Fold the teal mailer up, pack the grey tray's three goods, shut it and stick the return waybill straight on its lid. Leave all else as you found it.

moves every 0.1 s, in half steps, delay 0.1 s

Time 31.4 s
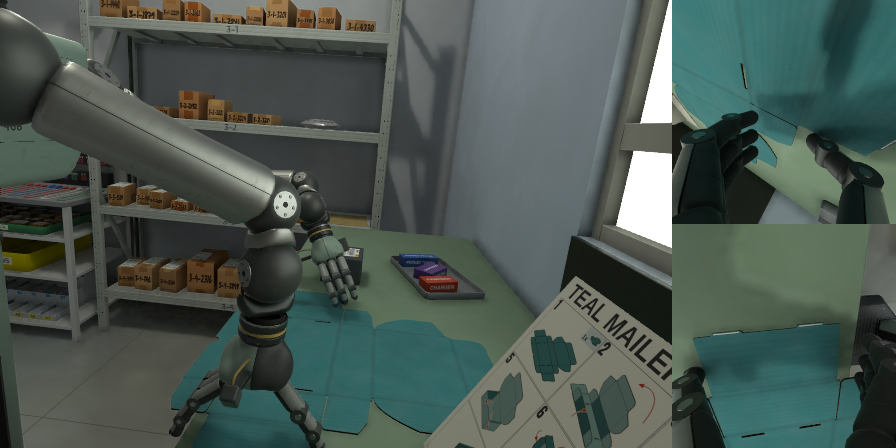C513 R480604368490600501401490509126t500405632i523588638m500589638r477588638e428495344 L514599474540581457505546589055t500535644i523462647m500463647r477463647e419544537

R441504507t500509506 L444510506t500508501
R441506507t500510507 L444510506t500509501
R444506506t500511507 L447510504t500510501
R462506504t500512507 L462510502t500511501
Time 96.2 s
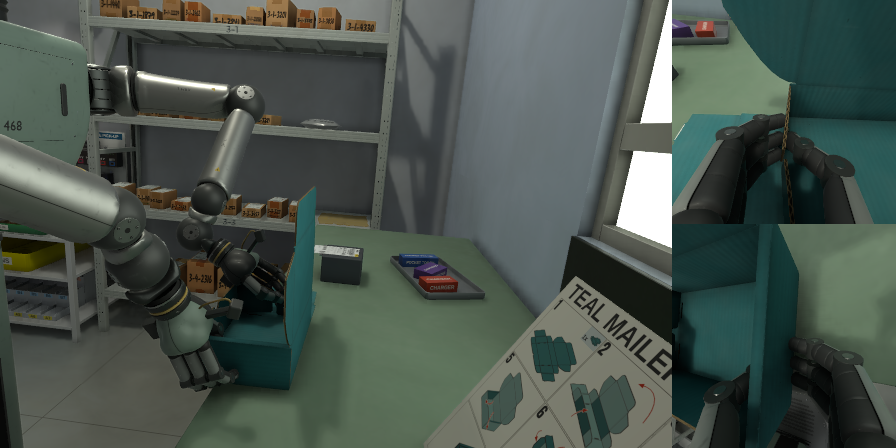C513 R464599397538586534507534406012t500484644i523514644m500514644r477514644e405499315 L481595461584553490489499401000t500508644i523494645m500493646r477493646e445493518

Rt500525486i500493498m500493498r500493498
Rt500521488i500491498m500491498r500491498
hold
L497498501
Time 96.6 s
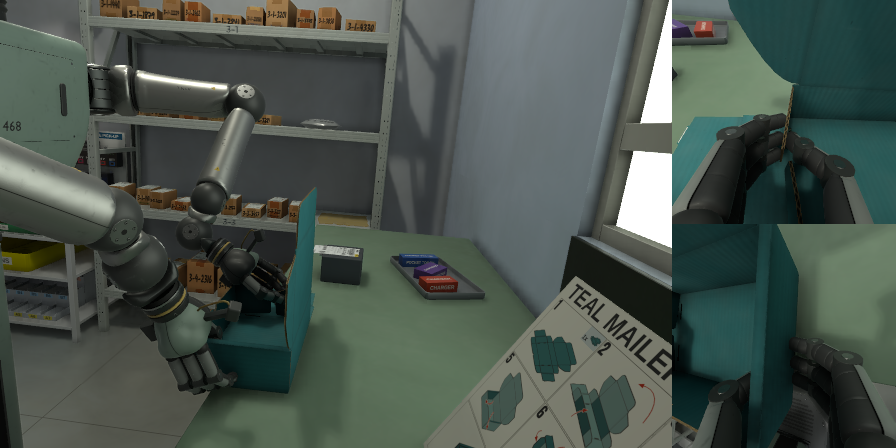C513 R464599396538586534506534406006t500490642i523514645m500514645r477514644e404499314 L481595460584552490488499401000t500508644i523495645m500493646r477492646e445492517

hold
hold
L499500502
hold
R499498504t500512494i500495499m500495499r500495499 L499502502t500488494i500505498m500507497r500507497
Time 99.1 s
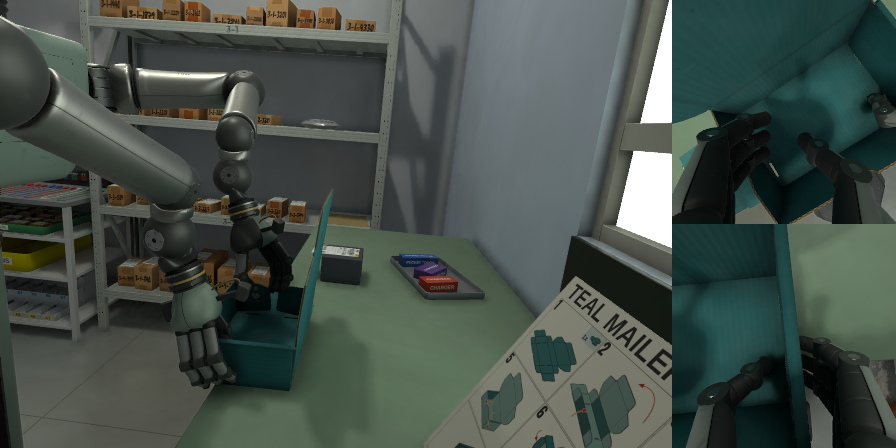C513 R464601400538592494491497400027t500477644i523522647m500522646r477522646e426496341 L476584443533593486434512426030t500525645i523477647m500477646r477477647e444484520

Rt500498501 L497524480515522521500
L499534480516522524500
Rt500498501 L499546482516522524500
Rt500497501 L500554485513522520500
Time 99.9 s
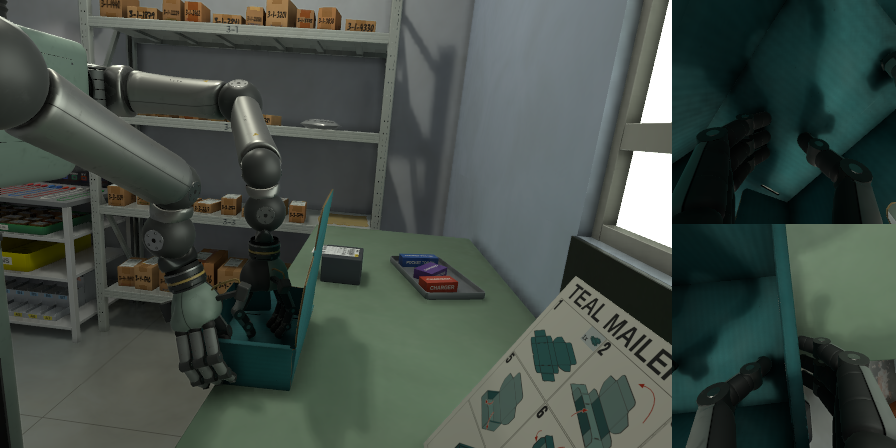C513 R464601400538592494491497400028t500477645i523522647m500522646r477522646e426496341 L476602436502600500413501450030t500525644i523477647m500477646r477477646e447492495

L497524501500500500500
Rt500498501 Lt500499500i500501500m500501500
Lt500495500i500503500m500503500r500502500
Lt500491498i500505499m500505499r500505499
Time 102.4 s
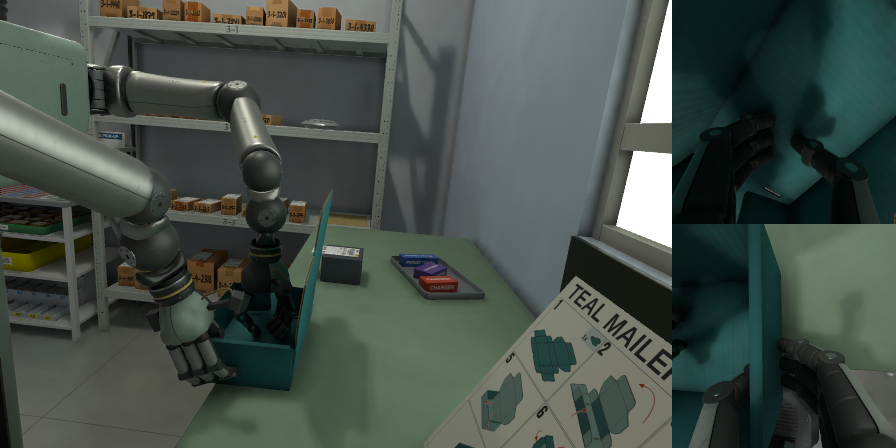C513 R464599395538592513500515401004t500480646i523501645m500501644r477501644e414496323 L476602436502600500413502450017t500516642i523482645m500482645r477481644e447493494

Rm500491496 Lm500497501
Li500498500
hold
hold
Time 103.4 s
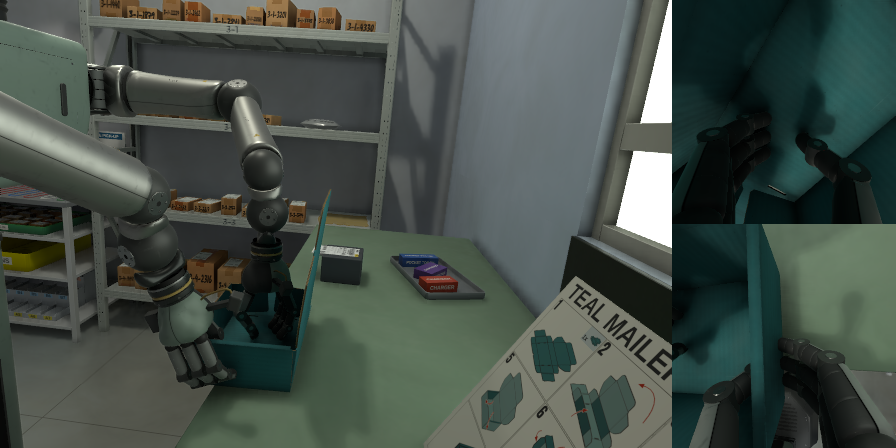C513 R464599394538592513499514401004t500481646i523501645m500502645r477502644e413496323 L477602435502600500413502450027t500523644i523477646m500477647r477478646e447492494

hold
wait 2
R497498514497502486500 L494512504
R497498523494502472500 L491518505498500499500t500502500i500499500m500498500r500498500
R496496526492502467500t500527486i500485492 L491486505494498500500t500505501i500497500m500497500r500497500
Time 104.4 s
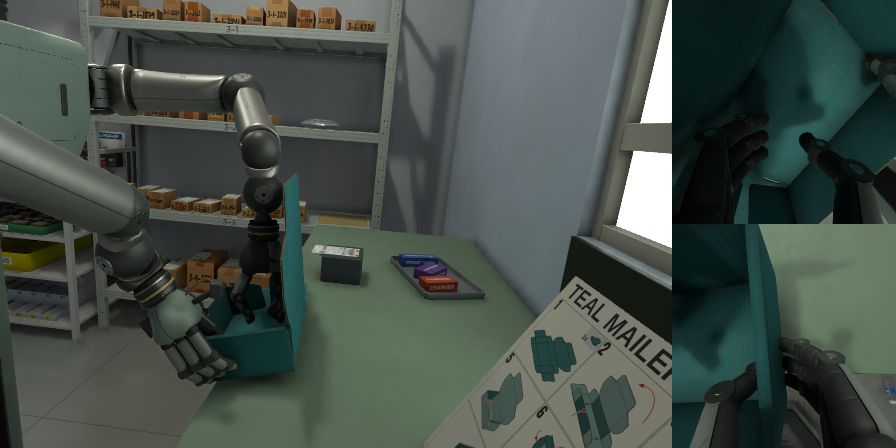C513 R464599398559580506500508400003t500482645i523502646m500503645r477505645e415501325 L475592435505599489415499447035t500527645i523474646m500474647r477475646e447488503

R497498501 L496444488467492491500
L499458482467492491500
L501470477467492491500
L500480472467492491500
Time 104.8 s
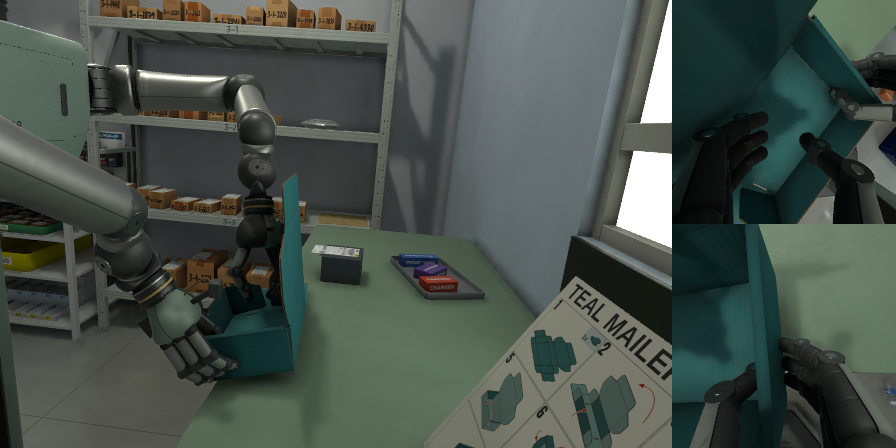C513 R464599398559580506500508400003t500482645i523502646m500503645r477504645e415501325 L475581431514593465418491443035t500527645i523474646m500474647r477474646e444487521

L502484468467492491500
L503488467467492491500
L503488465465492490500
L503490465465492490500
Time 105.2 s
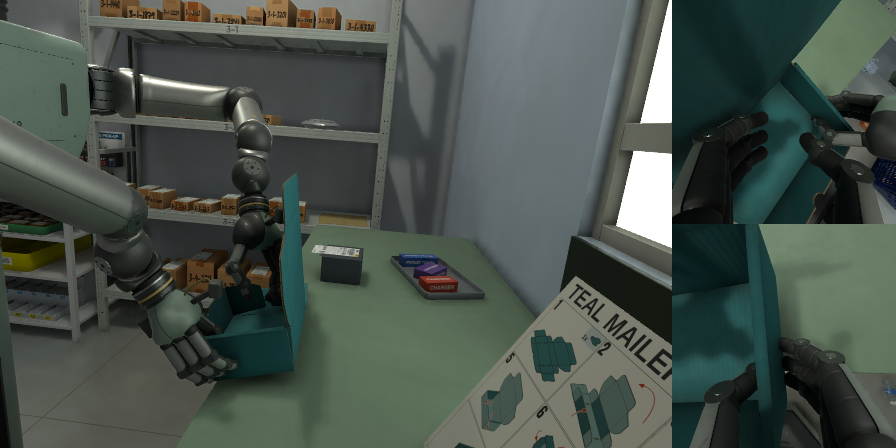C513 R464599398559580506500508400003t500482645i523502646m500503645r477504645e415501325 L476577423523580445421482442035t500527645i523474646m500474647r477474646e441493531

L503490465467492491500
L503490465467492491500
L503490465465492490500
L503490465465492490500
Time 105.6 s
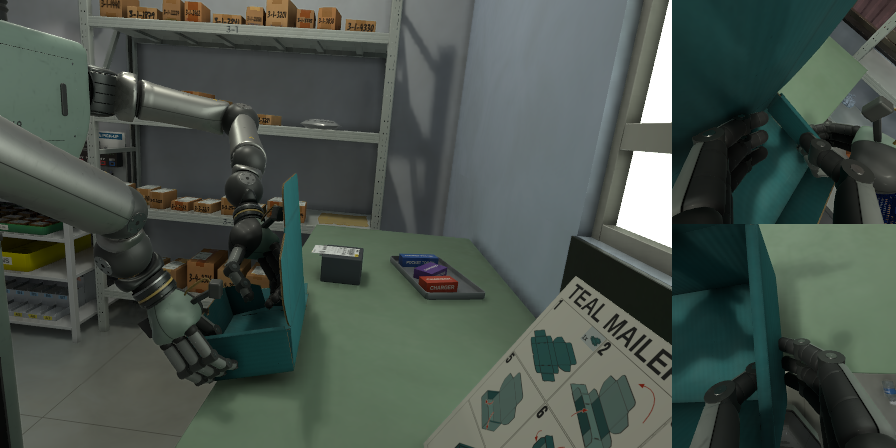C513 R464599398559580506500508400003t500482645i523502646m500503645r477504645e415501325 L478575415531563429423473443035t500527645i523474646m500474647r477474646e438504536

L503490467470492490500
L502492479481494494500
hold
hold
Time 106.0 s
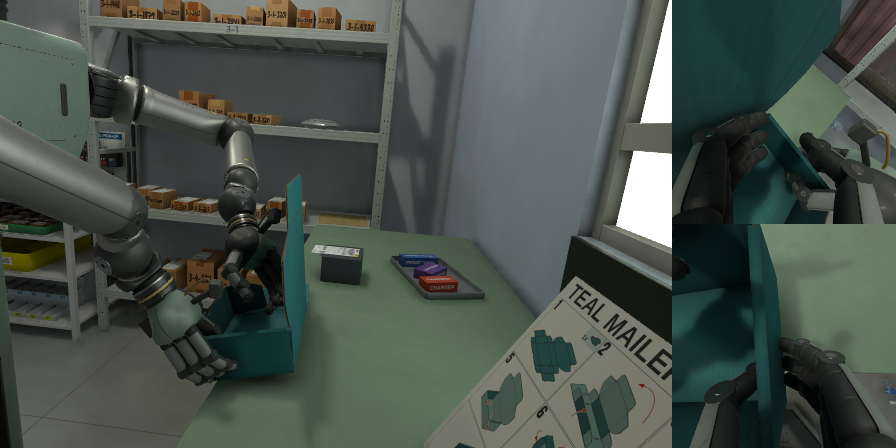C513 R464599398559580506500508400003t500482645i523502646m500503645r477504645e415501325 L479573409538547420424467444035t500527645i523474646m500474647r477474646e435513537

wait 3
R496498500t500525488i500484491m500488494r500487493
R494496500 L496498500
hold
hold
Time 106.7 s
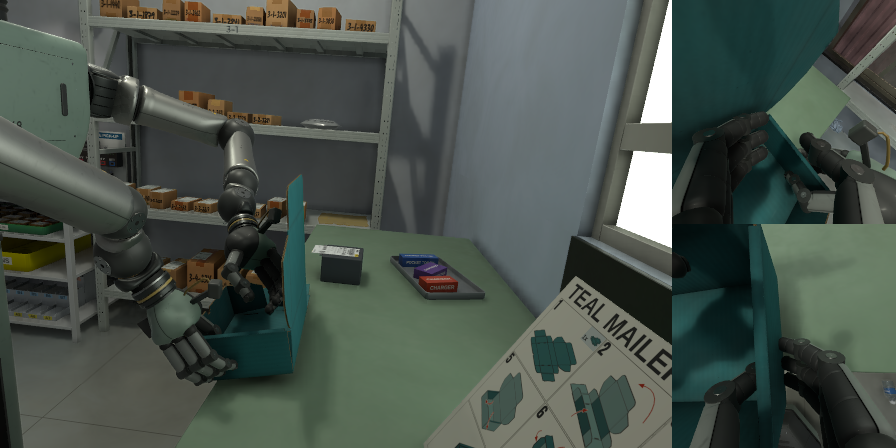C513 R464599398559580506500508400003t500482645i523502646m500503645r477504644e415501325 L479573409538547420424467444035t500527645i523474646m500474647r477474646e435514537

hold
R500502500t500521491i500487493m500491496r500491496 L504502484499498497500t500496500i500503500m500503500r500503500
R500504500t500517493i500489494m500493497r500493497 L509506467499496497500t500493500i500507500m500507500r500506500
Rt500515494m500494498 L508508458500496500500t500490500i500509500m500510500r500509500e517506457
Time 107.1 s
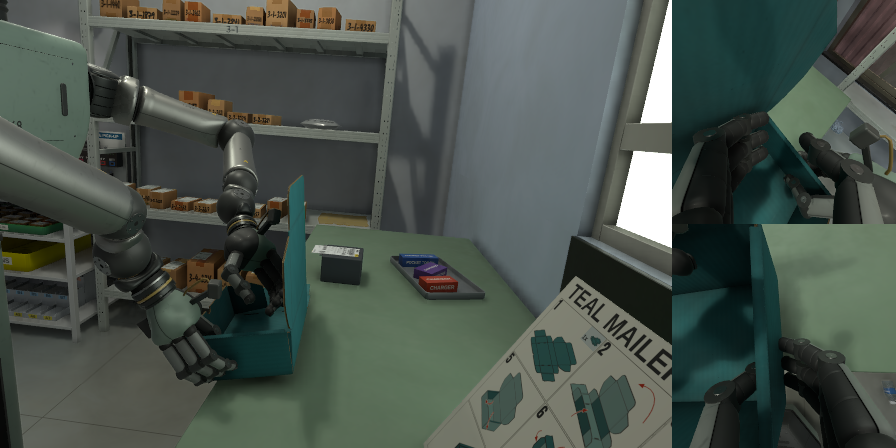C513 R464599398559580506500508400004t500482646i523502646m500503645r477504644e415501325 L479574407539547421424467444033t500526645i523475646m500475647r477475646e436514536

Rt500513495i500490494m500495498 L509506461500496500500t500489500i500511500m500511500r500511500e520494454
R497500501t500512496i500490495m500496499r500494498 L508508469t500497500i500504500m500504500r500504500e520490456
Rt500512496i500491495r500495498 L503512475500498500500t500496499i500502500m500502500r500501500e517486462
Rt500511496m500497499 L503512482t500492497i500503499m500504499r500503499e514490465
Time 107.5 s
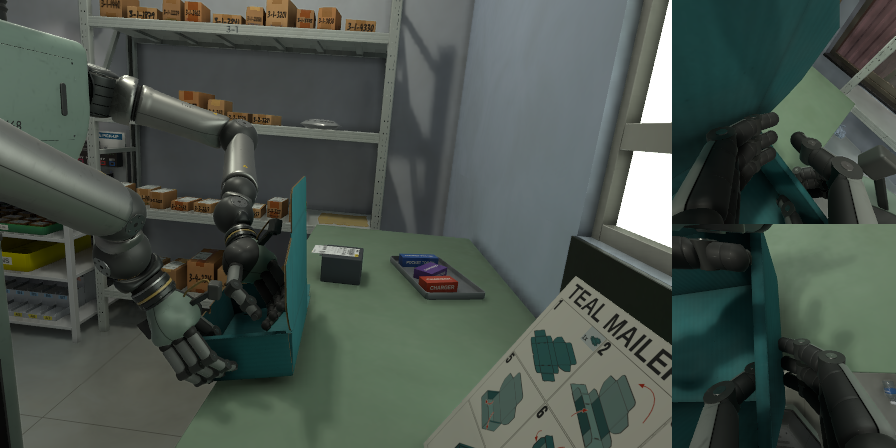C513 R464599397559580507500508400005t500481646i523502646m500503645r477503644e415501325 L482576399541547422426467442014t500517645i523485646m500485647r477485646e440514527

Rr500497499 L500514485t500493498m500504499e509498471
Rr500499500 L498516495t500496499i500502500m500502499r500503500e504504484
Rt500510497i500488494 L495520502r500502500e500508496
Rm500497499 L494524504e499512491
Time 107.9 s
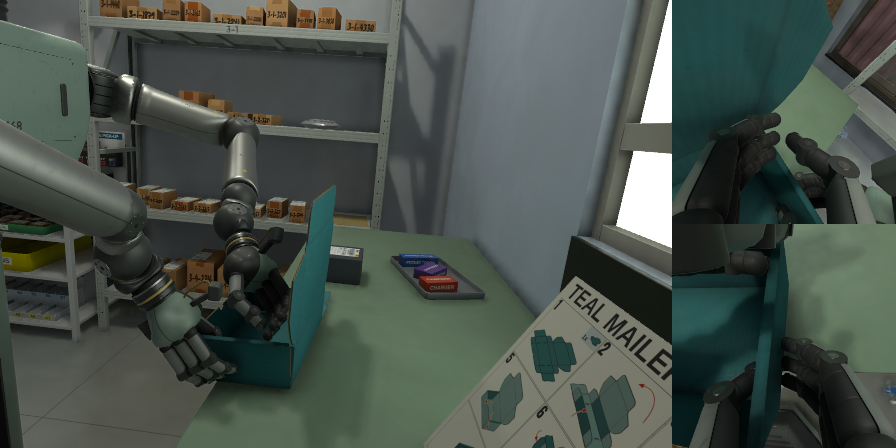C513 R464599397559580506499509400005t500480646i523505647m500503645r477502643e414501325 L483579397542546422426467441005t500511643i523487646m500488646r477485646e442512522

L495524507e501504492
Ri500487493 L493530508e502502490
L489536506t500498500i500502499m500502500r500499501e501504492
L487534506e500506494
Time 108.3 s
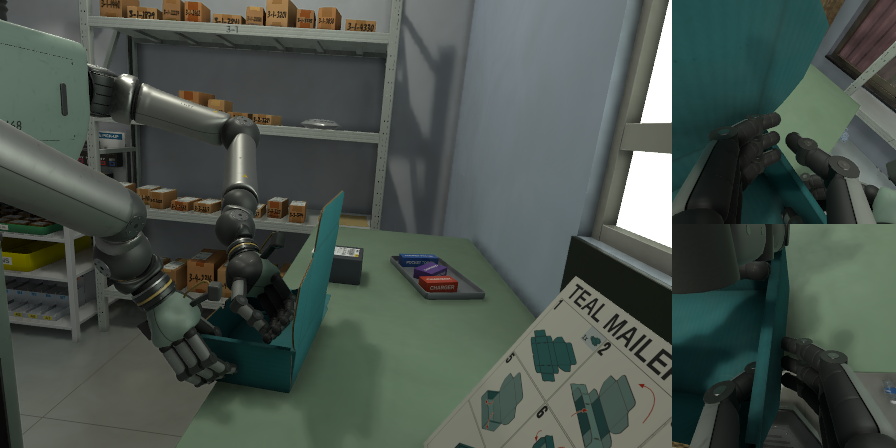C513 R464599397559580506499508400005t500480646i523505647m500503646r477502644e415501325 L484581397543545421426468442006t500511643i523487646m500488646r477491643e442512521

L483530504
L480512501
L478492500
L478476511t500499500i500501500m500501500r500498502
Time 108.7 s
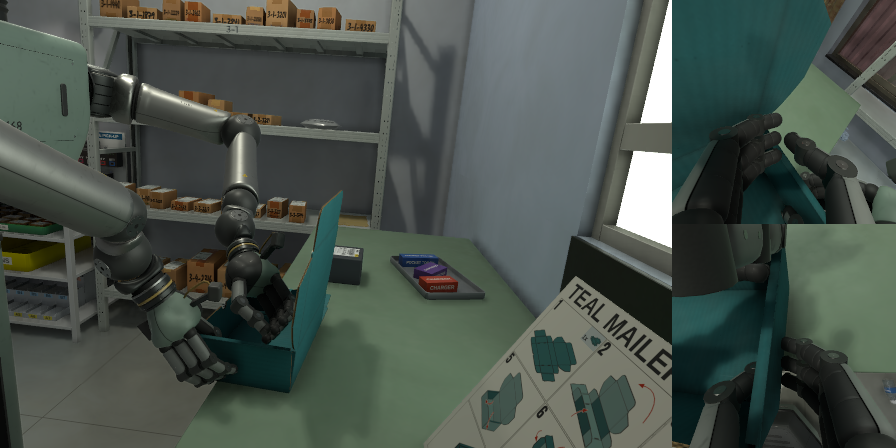C513 R464599397559580506499509400005t500480646i523505647m500503646r477502644e415502325 L483581398542546422426468441002t500509643i523489645m500490646r477490644e442511521

L482464529t500498499i500502500
L484464552t500497499i500502500m500502500r500502500
Ri500488494m500498499r500501500 L485474565t500496499i500502500m500502500
L489486545t500504502i500499501m500499501r500500501
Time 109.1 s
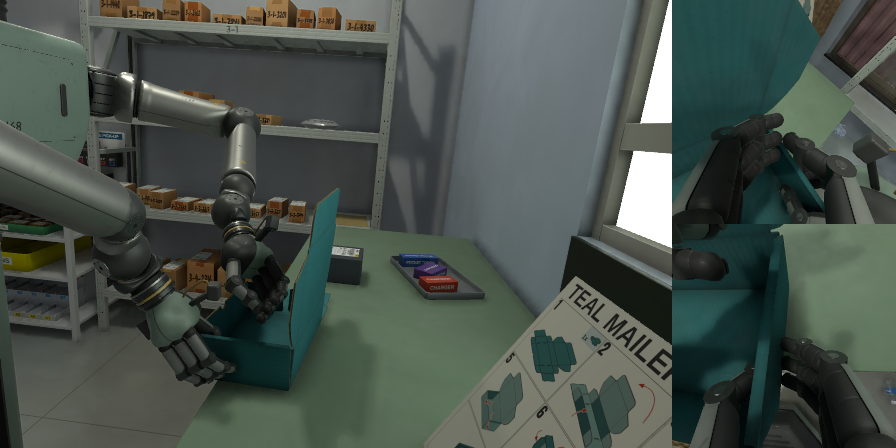C513 R464599397559580507499509400005t500480646i523504646m500503645r477502644e414501325 L479575405541547422426467441000t500507642i523490645m500491646r477490645e441506528

hold
Lt500505502
hold
hold
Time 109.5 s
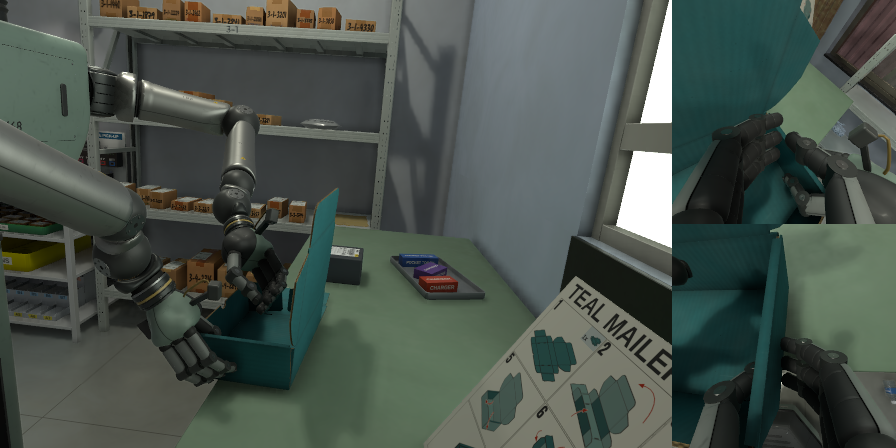C513 R464599398559580507499509400005t500480646i523504646m500503645r477503644e414501325 L479574409541547422426467441003t500511644i523490646m500490646r477489646e439505534

hold
R496498500t500516493i500485492m500495498r500498499 L499492545499492504500t500505500i500496500m500496500r500496500
R493498501t500523490i500482490m500492496r500494498 L499486588496484509500t500508500i500493500m500492500r500493500
R492498503 L499484605496480511500t500510500i500490500m500490500r500490500
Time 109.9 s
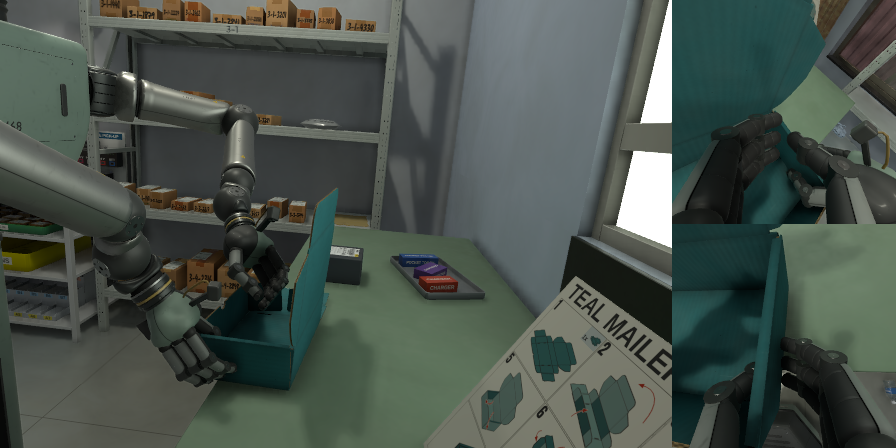C513 R463599397559580507499509400005t500481646i523504646m500503645r477502643e414501325 L479573415544547423429465439008t500514645i523488646m500488646r477488646e438504537

R492498503i500481489m500491496 L497486604498480510500t500510500i500490500m500490500r500491500e456476573
R493498501t500523490 L499486601498480510500
L500486592498482510500
L499490558
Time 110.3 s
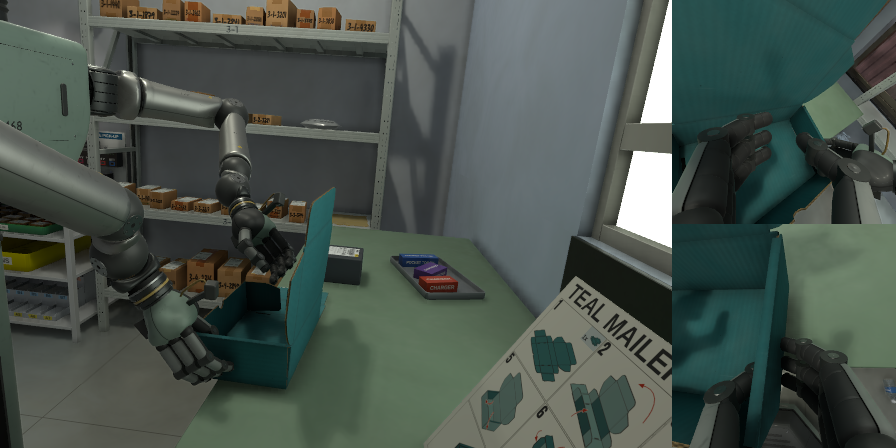C513 R462599398559580506499509400004t500481646i523504646m500502645r477501644e414502325 L479570438551549429443458430028t500524645i523478646m500478646r477478646e427500554

L499496519499498502500r500499500
hold
hold
L497498497
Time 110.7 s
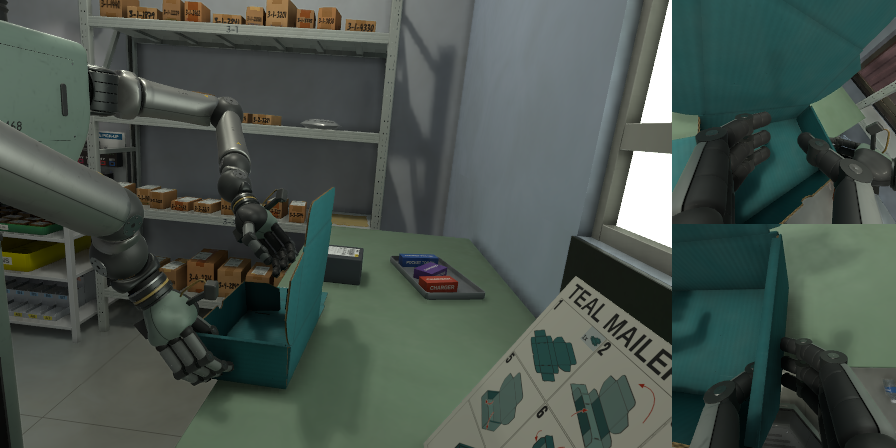C513 R462599398559580506499509400004t500481646i523504646m500502645r477501644e414502325 L479569443552550430445457428030t500525645i523477646m500477646r477477646e422499560

hold
R496498500498500499500 L496498511499492504500t500504500i500496500m500496500r500496500
R498498499496502500500 L494500530498480510500t500508500i500493500m500493500r500492500
R500498500493502501500 L494502543497472514500t500510500i500490500m500490500r500490500
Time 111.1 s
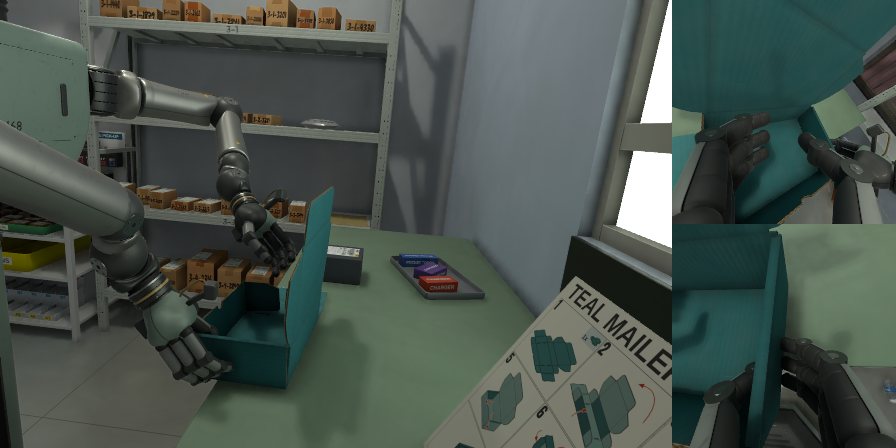C513 R462599398559580505498508400004t500481646i523504646m500502645r477501644e415502325 L478569445553551432449455426034t500526645i523475646m500475646r477475646e422499560

R500498500491502501500 L494504547496468516500t500512500i500489500m500489500r500489500
R499500497492502499500 L492504546495466517500t500512500i500488500m500488500r500488500
R499500497492502499500 L493502545496468516500t500513500i500488500m500488500r500488500
R499500497494502500500 L493502545496468516500t500513500i500488500m500488500r500488500
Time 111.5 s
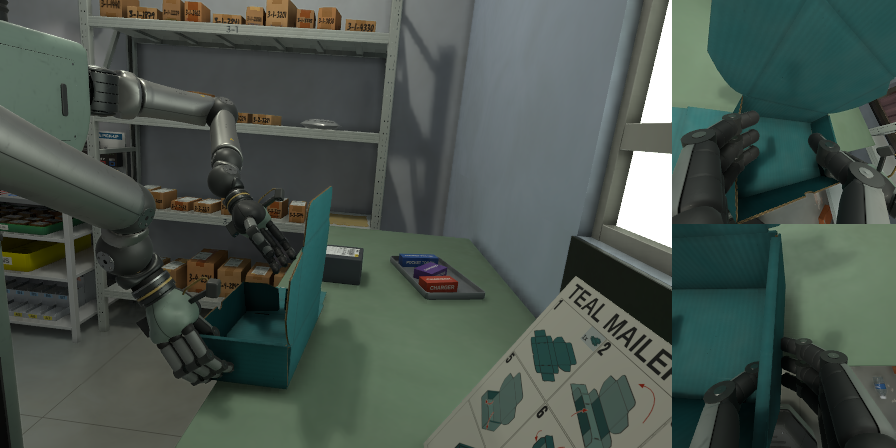C513 R463599397559581500496503400004t500481646i523504646m500503645r477501644e418502329 L477570455562556445474448419059t500539645i523462646m500462647r477462647e417499565

L493502545496468516500t500513500i500488500m500488500r500488500
L493504545496468516500t500512500i500488500m500488500r500488500
L496504543496470516500t500512500i500489500m500488500r500488500e495486507
Ri500480489r500494497 L493504545495470517500t500512500i500489500m500489500r500489500e499478504
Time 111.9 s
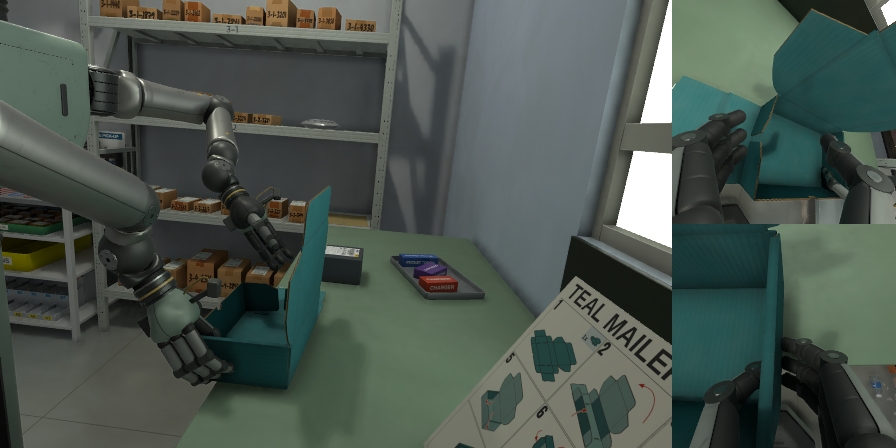C513 R463599397559581498495501400004t500481646i523504646m500503645r477501644e419503331 L476571466567562458501443418088t500553645i523447647m500447647r477447647e413498568

L493504545497468518500t500512500i500489500m500489500r500489500e504484501
L495502545498468516500t500512500i500489500m500489500r500489500e504488500
L496502543496468516500t500510500i500491500m500491500r500489499e506486496
L495504545495468517500t500513499i500490499m500489499r500489499e507480492
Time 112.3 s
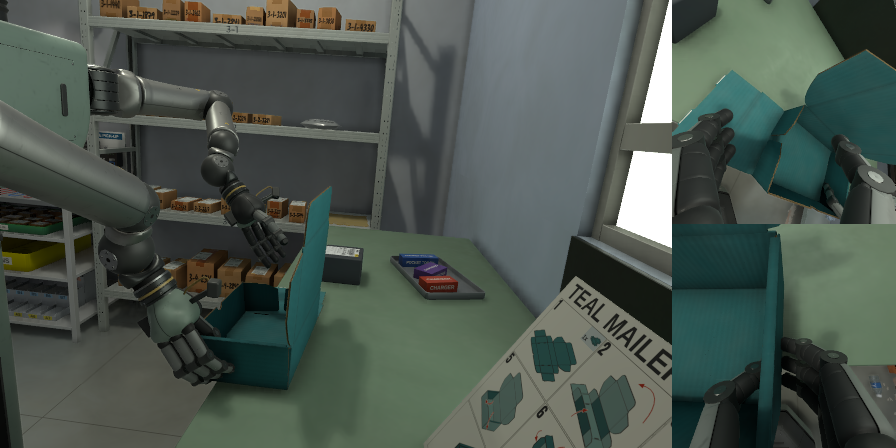C513 R463599397559581498495501400004t500481646i523504646m500503645r477501644e419503331 L476572476567569472527442423117t500567645i523433647m500433647r477433647e412495569

L494502543495468517500t500510498i500489497m500489497r500489497e512484492
L495502535497476512500t500512495i500488495m500489495r500490495
L496500516500488506500t500514492i500488493m500489493r500490493
Lt500514491i500488492m500488492r500489492
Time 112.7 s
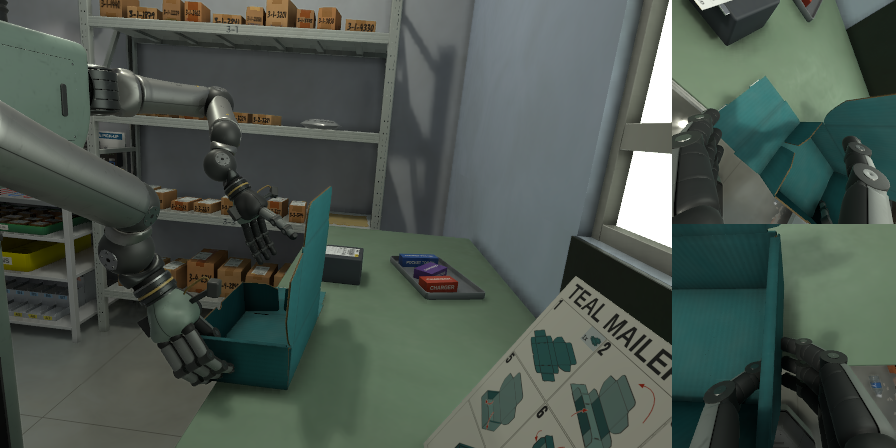C513 R463599397559581498495501400004t500481646i523504646m500503645r477501644e419503331 L475573485564575483547444432126t500580643i523420643m500420643r477420643e413492568

L499498497t500514490i500488492m500488492r500488492
Lt500512490i500488492m500489492r500488492
Li500492495r500492495
hold
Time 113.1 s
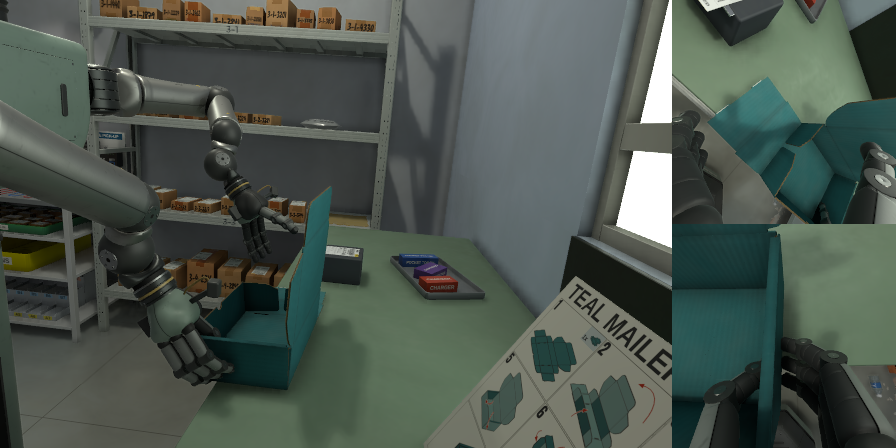C513 R463599397559581498495501400004t500481646i523504646m500503645r477501644e419503331 L475573485564575483548444432126t500594632i523406634m500406634r477406634e414491568

R497500497 L499498497m500498499
Lt500501499
hold
hold
Rt500511496i500489494m500496498r500497498 L487512510
